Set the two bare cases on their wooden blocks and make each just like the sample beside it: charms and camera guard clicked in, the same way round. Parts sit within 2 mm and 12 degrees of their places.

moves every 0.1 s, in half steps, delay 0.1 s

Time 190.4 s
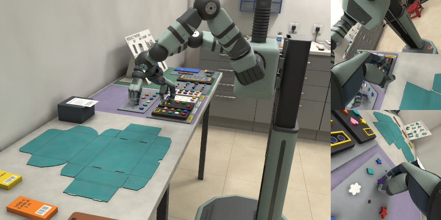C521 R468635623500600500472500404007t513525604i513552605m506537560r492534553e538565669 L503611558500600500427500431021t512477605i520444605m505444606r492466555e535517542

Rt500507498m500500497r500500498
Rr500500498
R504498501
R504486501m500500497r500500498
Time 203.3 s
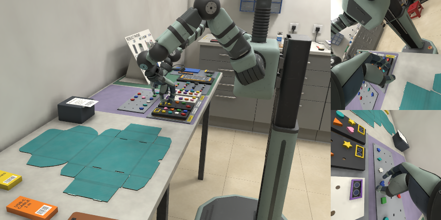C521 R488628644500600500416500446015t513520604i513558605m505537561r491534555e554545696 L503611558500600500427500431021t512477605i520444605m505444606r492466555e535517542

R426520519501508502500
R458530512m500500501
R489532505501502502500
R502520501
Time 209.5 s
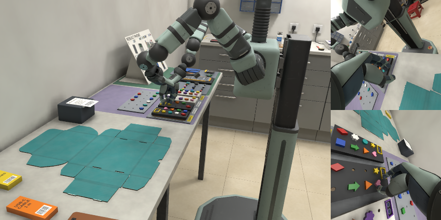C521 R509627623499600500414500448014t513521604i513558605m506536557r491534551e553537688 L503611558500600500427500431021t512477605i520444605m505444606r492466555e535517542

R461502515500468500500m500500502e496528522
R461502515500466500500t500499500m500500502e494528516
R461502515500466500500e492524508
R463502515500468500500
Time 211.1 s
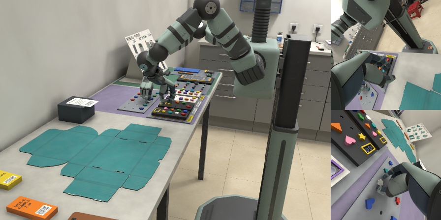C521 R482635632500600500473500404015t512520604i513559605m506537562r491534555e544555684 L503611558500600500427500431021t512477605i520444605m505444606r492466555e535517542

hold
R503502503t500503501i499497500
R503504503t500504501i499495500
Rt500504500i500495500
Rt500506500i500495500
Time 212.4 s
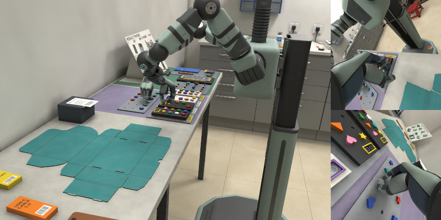C521 R482635632500600500472500404007t512525605i513552605m506537558r491534552e544555684 L503611558500600500427500431021t512477605i520444605m505444606r492466555e535517542

R506472498m500500497r500500498
R526460489
R551460475
R575474463500502500500m500501499r500501499e522468521
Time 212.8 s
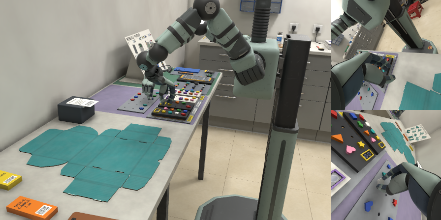C521 R485629630500600500472500404007t512525605i513552605m506537555r491534549e545551685 L503611558500600500427500431021t512477605i520444605m505444606r492466555e535517542

R590488452500504500500e520476521
R596496448
R594496451500502500500
R594498451498502501500
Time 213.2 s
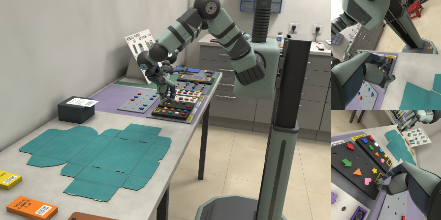C521 R505627619500600501470500404007t512525605i513552605m506538554r491535549e550544689 L503611558500600500427500431021t512477605i520444605m505444606r492466555e535517542

R587498455498504501500
R567506465
R542516480
R522514490
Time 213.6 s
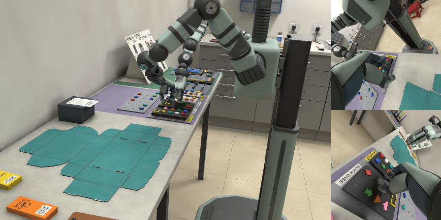C521 R521628611499600500468500405007t512525605i513552605m506538554r491535549e552540688 L503611558500600500427500431021t512477605i520444605m505444606r492466555e535517542

hold
hold
hold
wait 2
R501500502
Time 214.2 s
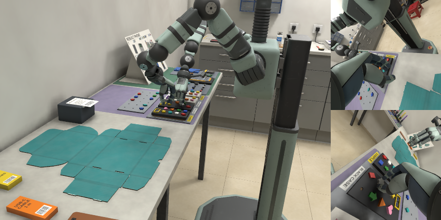C521 R522630610500600500468500405007t512525605i513552605m506538554r491535549e551541687 L503611558500600500427500431021t512477605i520444605m505444606r492466555e535517542

R502502501
R502502501
R502502501
R502502501
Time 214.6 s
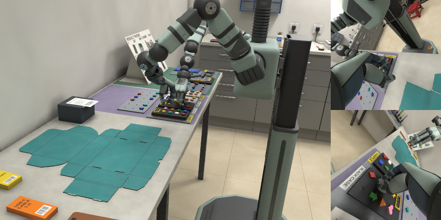C521 R522630610500600500468500405007t512525605i513552605m506538554r491535549e551541687 L503611558500600500427500431021t512477605i520444605m505444606r492466555e535517542

R502502501
R502502501
R502502501
hold
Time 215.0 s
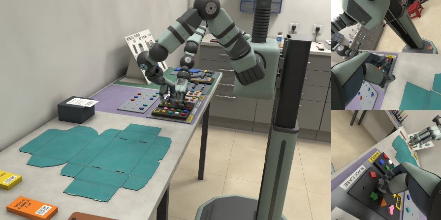C521 R522631610500600500468500405007t512525605i513552605m506538554r491535549e550541687 L503611558500600500427500431021t512477605i520444605m505444606r492466555e535517542

hold
hold
Rt501504499i501497499
R502500501t501500500i500499500
Rt500499500i500501500
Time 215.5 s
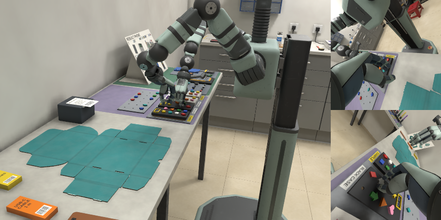C521 R522631610500600500468500405008t513525605i513552605m506538554r491535549e550541687 L503611558500600500427500431021t512477605i520444605m505444606r492466555e535517542

hold
Rt500499500i500501500
R502498501t500499500i500501500
Rt500496500i500504500
R501496502
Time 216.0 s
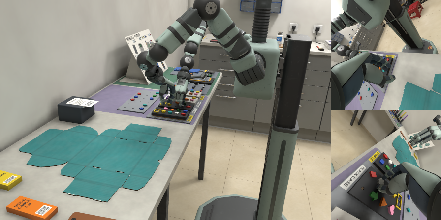C521 R522631610500600500468500405011t513523605i513555605m506538554r491535549e550542687 L503611558500600500427500431021t512477605i520444605m505444606r492466555e535517542

R494482500m500499503r500499503
R479468500i500502500m500500505r500499504
R448476498500498500500r500499505e493504490
R418494496m499500505r500500504e477524477
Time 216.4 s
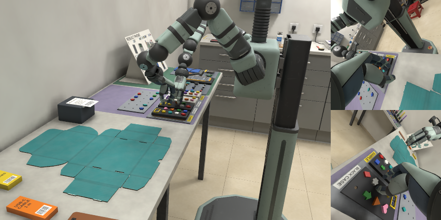C521 R518627610500600500469500405016t513520605i513558605m506537557r491534552e551540686 L503611558500600500427500431021t512477605i520444605m505444606r492466555e535517542

R401504496500498500500m499499504e469530465
R397504496500496500500m500500502e470532459
R399504497m500500501e468538451
R401504496501498502500m500500501e468544445
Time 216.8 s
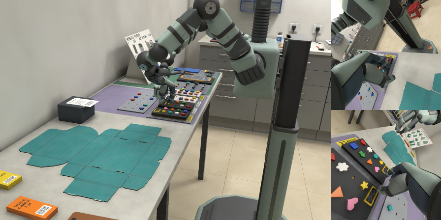C521 R493628608501600500471500404016t513520605i513559605m505537561r491534555e544547677 L503611558500600500427500431021t512477605i520444605m505444606r492466555e535517542

R408510497501498502500
R421520499501498502500
R452530499
R486534502
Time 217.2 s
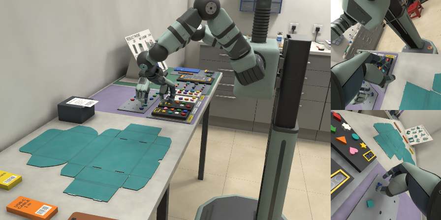C521 R477632607500600500473501404016t513520605i513559605m505537562r491534555e539558666 L503611558500600500427500431021t512477605i520444605m505444606r492466555e535517542

R501520504
R503504503
R502500501
hold
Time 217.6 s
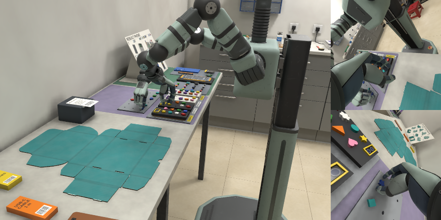C521 R476635608500600500473500404016t513520605i513559605m505537562r491534555e538560666 L503611558500600500427500431021t512477605i520444605m505444606r492466555e535517542

hold
hold
hold
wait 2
R505496503
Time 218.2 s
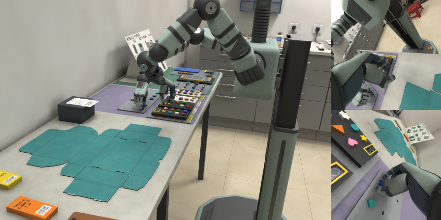C521 R476635608500600500473500404016t513520605i513559605m505537562r491534555e538560665 L503611558500600500427500431021t512477605i520444605m505444606r492466555e535517542

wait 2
R502498501
hold
Rt500502500i500499500
R502502501t500506500i500495500
R502504501
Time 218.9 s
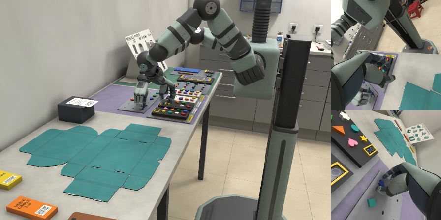C521 R476635608500600500473500404015t513520605i513559605m505537562r491534555e538559666 L503611558500600500427500431021t512477605i520444605m505444606r492466555e535517542

Rt500505500i500495500
R502502501t500505500i500495500
Rt500501500i500498500
Rt500506498i500495498
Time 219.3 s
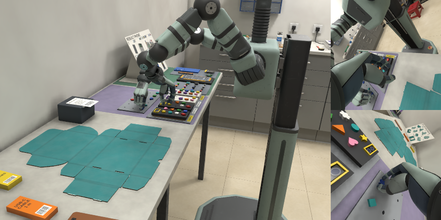C521 R476635608500600500473500404008t513525605i513553606m505537562r491534555e538560666 L503611558500600500427500431021t512477605i520444605m505444606r492466555e535517542

Rt500510497i501491497m500500497r500500498
Rt501512496i502490497
Rr500500498
Ri501491497m500500497r500500498
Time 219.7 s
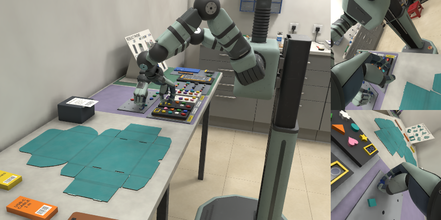C521 R476635608500600500473500404005t513527604i513551605m505537560r491534554e538560665 L503611558500600500427500431021t512477605i520444605m505444606r492466555e535517542

R502498499r500500498
R502488501m500500497r500500498
R505474503t500508498i501493498r500500498
R518460512t500505499i501496499m500500497r500500498
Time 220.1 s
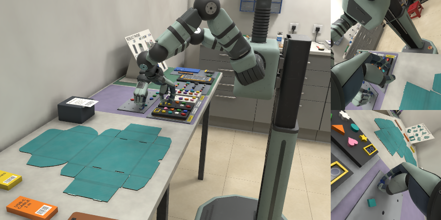C521 R476634608500600500473500404005t513527604i513551605m505537557r491534551e538558666 L503611558500600500427500431021t512477605i520444605m505444606r492466555e535517542

R536456525t500504499i500497499r500501498
R557470542m500500499r500501499
R574488556i500496499m500500501r500501500
R579496561499498498500t501506499i501494499e535474580
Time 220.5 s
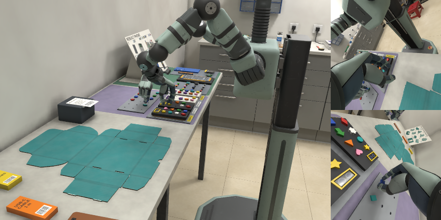C521 R483627613500600501473500404006t513527604i513552605m505537554r491535549e542550674 L503611558500600500427500431021t512477605i520444605m505444606r492466555e535517542

R579498561t501507498i501493498
R581498558500498500500t500508498i501492498m500501499r500501499
R581498558t500509497i501491497m500501498r500501498
R581498560t501510497i502490497
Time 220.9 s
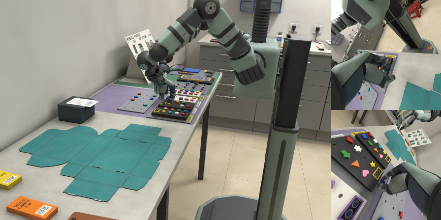C521 R500627626500600500473500404005t513527604i513552605m505537555r491535549e551544691 L503611558500600500427500431021t512477605i520444605m505444606r492466555e535517542

R581498560
R576498558m500500499r500500499
R571500553
R552510537
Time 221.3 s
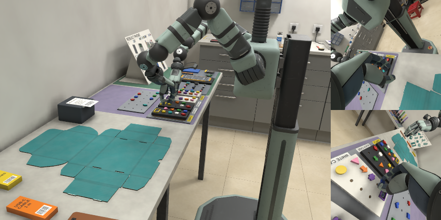C521 R518627639499600500474500404005t513528604i514552605m505538553r491536547e564540705 L503611558500600500427500431021t512477605i520444605m505444606r492466555e535517542

R534516524t501508498i501491497
R515512510t501507498i500492498
Rt501504499i500496499m500500501r500500501
R502500499m500500502r500499502
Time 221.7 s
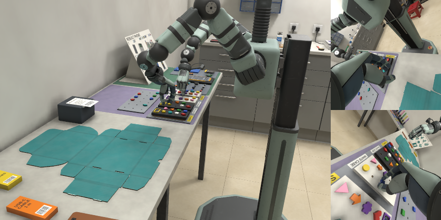C521 R526629645500600500474500404005t513527604i513552605m505538553r491536547e570540710 L503611558500600500427500431021t512477605i520444605m505444606r492466555e535517542

Rm500499503
Rr500499502
hold
hold
hold
